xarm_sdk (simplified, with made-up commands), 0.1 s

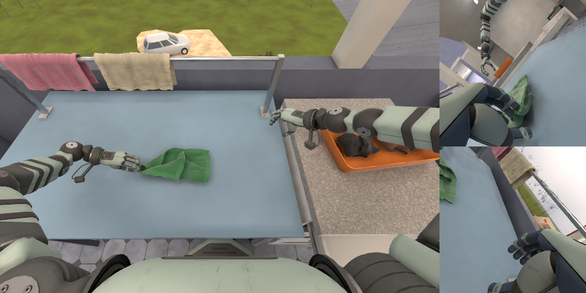R 537 -214 951, 17 18 -97, 69 68 25, 49, tips 13 9 104, 18 70 105, 3 70 105, -11 71 102. L 432 331 832, 0 -48 -88, 1 88 -48, 28, tips 12 -21 105, 18 -62 105, 4 -60 104, -11 -57 102. Base. Head 0 57. Camera 124 1 1476, 54 0 -84, 0 -100 0
right.set_servo_cartesian([537.4, -214.1, 950.7, 165.8, -0.3, 134.9])
right.set_gripper_position(519)
right.move_thumb(12.6, 8.5, 104.3)
right.move_index(18.1, 70.3, 104.8)
right.move_middle(3.2, 70.3, 105.0)
right.move_ring(-10.8, 70.9, 102.0)
left.set_servo_cartesian([432.0, 330.9, 832.1, -151.5, 0.0, 179.7])
left.set_gripper_position(290)
left.move_thumb(12.4, -21.0, 104.7)
left.move_index(18.2, -62.1, 104.7)
left.move_middle(3.9, -60.2, 104.3)
left.move_ring(-10.8, -56.7, 102.0)
base.move(0.0, 0.0, 0.0)
head.move(0.0, 57.3)

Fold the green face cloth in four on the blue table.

right.set_servo_cartesian([537.5, -214.2, 950.7, 165.7, -0.4, 134.9])
right.set_gripper_position(523)
right.move_thumb(12.7, 8.9, 104.3)
right.move_index(18.1, 69.8, 104.8)
right.move_middle(3.3, 70.3, 104.9)
right.move_ring(-10.7, 70.2, 102.0)
left.set_servo_cartesian([432.3, 336.8, 835.9, -152.5, 0.0, 179.7])
left.set_gripper_position(269)
left.move_thumb(12.4, -21.4, 104.2)
left.move_index(17.2, -57.1, 104.7)
left.move_middle(3.9, -62.2, 106.3)
left.move_ring(-10.8, -56.9, 102.0)
